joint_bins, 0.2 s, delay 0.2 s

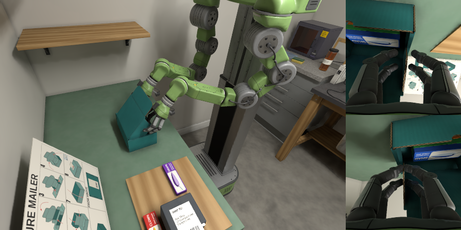R joints -15 -21 27 112 143 91 81, 520 -125 940, 67 0 -74, 6 100 5, 0, tips 18 -5 146, 18 8 146, -18 8 146, -18 -6 146. L joints -25 -43 71 78 4 -79 -37, 519 73 939, 67 0 -74, -5 100 -4, 27, tips 18 24 146, 18 -20 147, -18 -20 147, -18 20 147. Torso joints 753. Base. Camera 715 693 1550, -37 -68 -64, -89 44 4

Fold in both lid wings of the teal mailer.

128 128 128 128 128 128 128 0 128 128 128 128 128 128 128 128 128 128 128 128 127 123 131 132 129 125 130 57 128 127 128 128 128 128 128 128 128 128 128 128 128 128 128 128
